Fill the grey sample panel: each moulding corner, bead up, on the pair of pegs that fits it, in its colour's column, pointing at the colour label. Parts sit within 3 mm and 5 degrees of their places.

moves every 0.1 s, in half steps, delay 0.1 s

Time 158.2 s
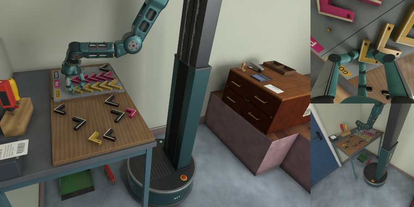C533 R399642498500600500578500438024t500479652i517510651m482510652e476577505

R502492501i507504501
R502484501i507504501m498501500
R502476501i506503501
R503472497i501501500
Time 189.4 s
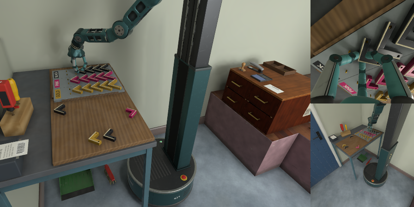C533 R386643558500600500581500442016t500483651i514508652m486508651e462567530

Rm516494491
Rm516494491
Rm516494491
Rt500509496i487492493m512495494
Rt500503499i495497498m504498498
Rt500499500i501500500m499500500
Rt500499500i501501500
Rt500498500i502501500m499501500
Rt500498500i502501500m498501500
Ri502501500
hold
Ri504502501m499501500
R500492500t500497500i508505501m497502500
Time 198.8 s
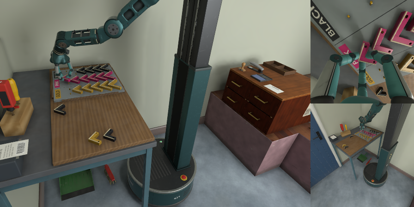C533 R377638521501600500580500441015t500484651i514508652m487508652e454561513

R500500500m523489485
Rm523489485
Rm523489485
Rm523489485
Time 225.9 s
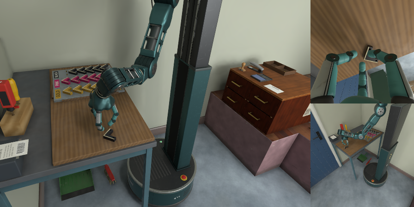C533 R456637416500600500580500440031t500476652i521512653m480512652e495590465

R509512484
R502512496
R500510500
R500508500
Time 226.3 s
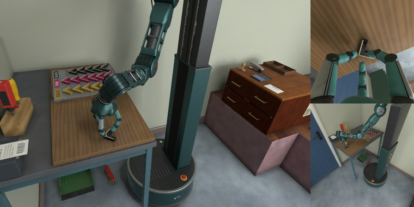C533 R458639413500600500580500440031t500476652i521512653m480512652e495589464

hold
hold
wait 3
R500508500
R498518499t500502500i497498500m502499500
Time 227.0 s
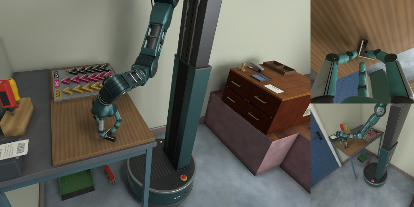C533 R458640413500600500580500440031t500476652i521512653m480512652e495589464

R498522499t500505500i495497500m504498500
R498522499
R499516502t500505500i495497500m504497500
R499510502t500505500i495497500m504497500
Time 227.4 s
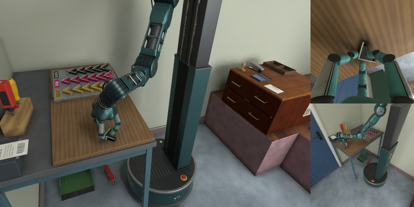C533 R458645413500600500580500440023t500481652i517510653m483510653e495589464

Rt500505500i499500500m504497500
R500502500t500503499i495497498m504498498
Rt500509495i486492492m513492492
R500500500t500516491i478487486m521488487
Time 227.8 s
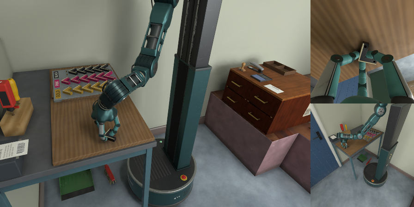C533 R458645413500600500580500440018t500483653i515509653m485509652e495589464

R500492500t500513493i482489489m516491490
R500480500
R500468500
R498460506
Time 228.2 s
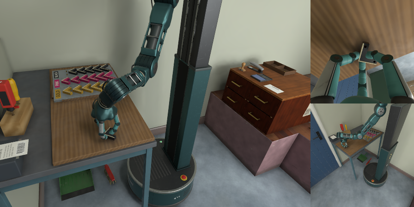C533 R458642413500600500580500440016t500484652i515509652m486508652e495589464

R487464520
R471474542
R449486572500498500500
R435496596499498502500
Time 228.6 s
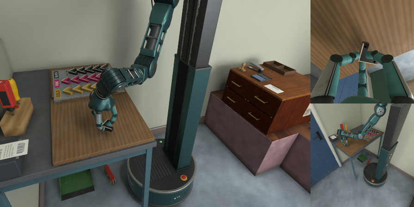C533 R452636422500600499581500441016t500484652i515509652m486508652e493593470

R427502608i481489489m516491491
R425502609t500514492i479488487m519490489
R425500609503502499500t500516491i477486485m521489487
R425500607t500517491i476486484m522488486
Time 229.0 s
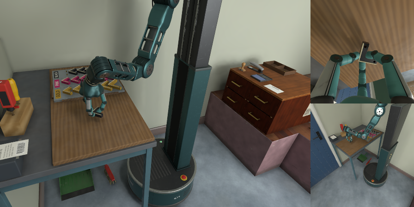C533 R436636445500600499581499441016t500484651i515508652m486508651e489599484

R425500607m522488486
R425500609m522488486
R424500611t500514493i479487487m519490489
R425500609t500512494i481489489m516492491
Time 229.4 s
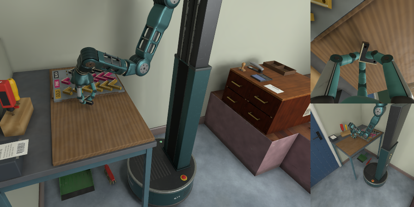C533 R420636469500600499580499441016t500485651i515508652m486508651e484600494

R425500607t500514493i479488487m518490489
R425500609t500516491i477486484m521489487
R425500609t500517491i476486484m522488486
R425500609m522489486
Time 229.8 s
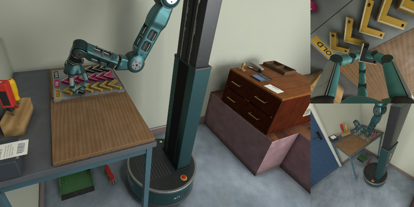C533 R403636492500600500580499441015t500485651i515508652m486508651e477599502

R425500607m522489486
R425498609
R425498609
R423500606
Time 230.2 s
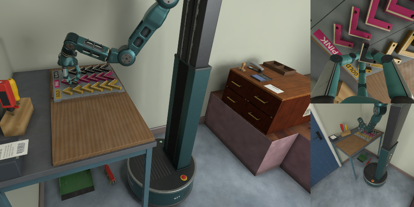C533 R387636516501600500580499441015t500485651i515508652m486508651e465593511

R423500606
R426498605m522489487
R432498597m522489487
R439498585m522489487
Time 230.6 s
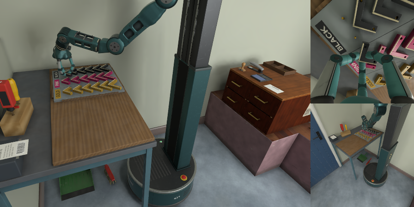C533 R372636538501600500580499441015t500485651i515508652m486508651e451581522

R453500563m522489487
R467502540m522489487
R483508519i476485484m522489486
R493510506m522489486
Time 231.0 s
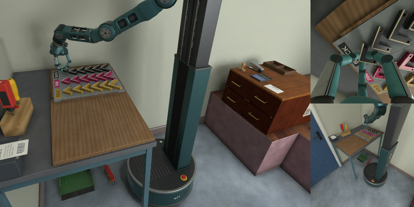C533 R365637549500600500580499441015t500485651i515508652m486508652e443569527

R498510499t500514493i479487487m519491489
R498508499t500511495i483489490m515493492
Ri483489490m515493492
Rm515493492
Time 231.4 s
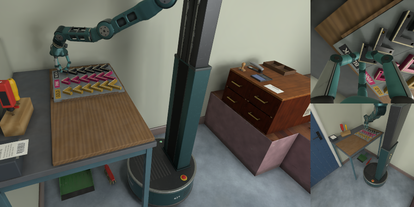C533 R364639549500600500580500441016t500484652i515508652m486508652e442568528

R501500498i483489489m515493492
Ri483489489m515493492
Ri483489489m515493492
Ri483489489m515493492
Ri483489489m515493492
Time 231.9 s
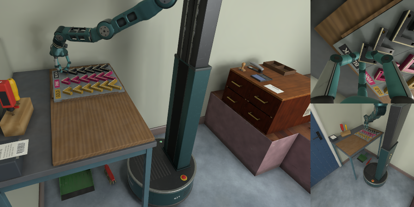C533 R364639549500600500580500441016t500484652i515508652m486508652e442568527

Ri483489489m515493492
Ri483489490m515493492
R499502502500502500500i483489490m515493492
R499504502500504500500i483489490m515493492
R499506502t501512494i483489489m515494492
R500510500t501512494i483489489m515494492
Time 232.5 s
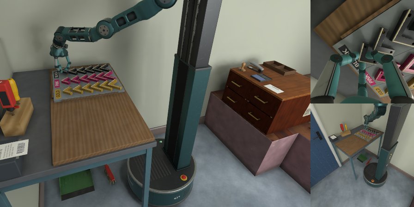C533 R364640549500600500579500439016t500484652i515509652m486508652e442567528

R500512500t501512494i483489489m515494492
R500512500t501512494i483489489m516494492e493492501
R500510500t501512494i483489490m516494492e491494500
R500508500t501512494i483489490m516494492e493492501
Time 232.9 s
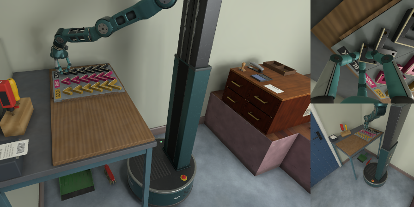C533 R364642549500600500579500439016t500484652i515508652m486508652e440565528

Rt501512494i483489490m516494492e494494499
Rt501512494i483489489m516494492
Rt501512494i483489489m516494492
Rt501512494i483489490m516494492
Rt501512494i483489490m516494492
Rt501512494i483489490m516494492
Rt501512494i483488490m516494492
R500502500t501512494i483488490m516494492
Rt501512494i483488489m516494492
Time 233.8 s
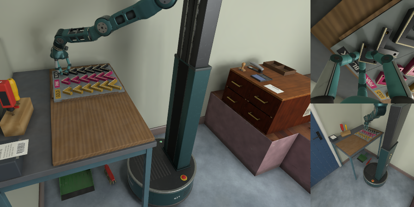C533 R364643549500600500579500439016t500484652i515508652m486508652e440564528

Rt501513494i482488489m517493491
Rt501510495i485490491m514494493
Rt500504499i495497498m505498498
Rt500499500i501500500m499500500
Rt500499500i501501500m499501500
Rt500498500i502501500m499501500
Rt500498500i502501500m498501500
hold
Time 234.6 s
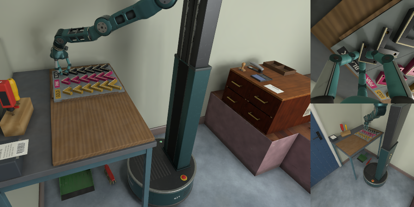C533 R364643549500600500579500439021t500481652i515509652m483510652e440564528

Rt500499499i503502500
R502500501t500499499i504503500
R500492500t500496500i508504501m497502500
R500484500i508505502
R500474500i508505502m497502500
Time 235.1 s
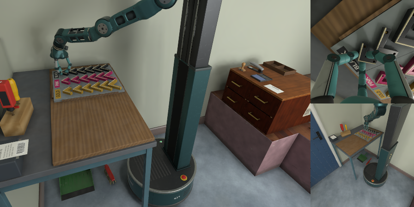C533 R364641549500600500579500439029t500478652i521512652m481511652e441566528

R504470495i502501500
R513474480t500499500i499499499
R527482457
R547482427i498499500
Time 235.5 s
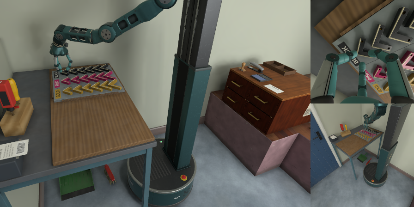C533 R367636545500600500579500439032t500476652i522513652m479512652e447575525

R566478402
R575476391
R576476389
R574476388
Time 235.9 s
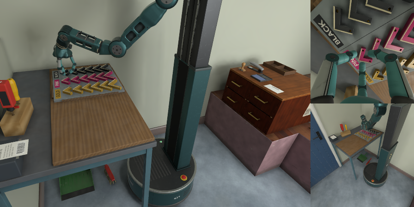C533 R382631523499600500579501439032t500476652i521512652m479512652e461590514

R574478388
R573478388
R573476386
R573476386
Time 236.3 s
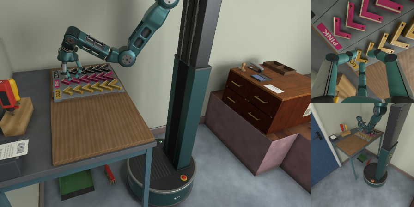C533 R398626499499600500579501439031t500476652i521512652m479512652e471596504

R574476388
R570478393
R564478401
R550482419
